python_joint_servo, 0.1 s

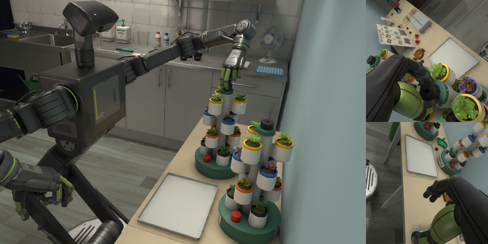R joints 114 118 -88 114 122 -97 -54, 221 -451 262, 0 -1 -100, 51 86 -1, 66, tips 15 6 124, 24 87 126, 6 87 126, -10 40 66, -22 39 60. L joints 117 44 -97 64 138 -98 -69, 491 246 392, 1 1 -100, 14 99 1, 29, tips 16 -25 124, 24 -68 125, 7 -69 125, -10 -42 56, -22 -42 51. Torso joints 382. Base. Camera 658 -814 734, -28 86 -44, 94 33 6
right.servo_j([1.997, 2.055, -1.528, 1.998, 2.122, -1.687, -0.934])
right.gripper.move(0.066)
right.move_thumb(0.015, 0.006, 0.124)
right.move_index(0.024, 0.087, 0.126)
right.move_middle(0.006, 0.087, 0.126)
right.move_ring(-0.010, 0.040, 0.066)
right.move_little(-0.022, 0.039, 0.060)
left.servo_j([2.048, 0.775, -1.698, 1.124, 2.415, -1.705, -1.196])
left.gripper.move(0.029)
left.move_thumb(0.016, -0.025, 0.124)
left.move_index(0.024, -0.068, 0.125)
left.move_middle(0.007, -0.069, 0.125)
left.move_ring(-0.010, -0.042, 0.056)
left.move_little(-0.022, -0.042, 0.051)
torso.move(0.382)
base.move(0.000, 0.000, 0.000)

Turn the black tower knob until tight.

right.servo_j([1.997, 2.054, -1.526, 1.998, 2.123, -1.689, -0.933])
right.move_middle(0.006, 0.088, 0.126)
right.move_little(-0.021, 0.039, 0.060)
left.servo_j([2.012, 0.675, -1.674, 0.974, 2.433, -1.881, -1.430])
left.gripper.move(0.014)
left.move_thumb(0.016, -0.056, 0.112)
left.move_index(0.022, -0.051, 0.120)
left.move_middle(0.006, -0.053, 0.119)
left.move_ring(-0.010, -0.044, 0.055)
left.move_little(-0.022, -0.042, 0.050)
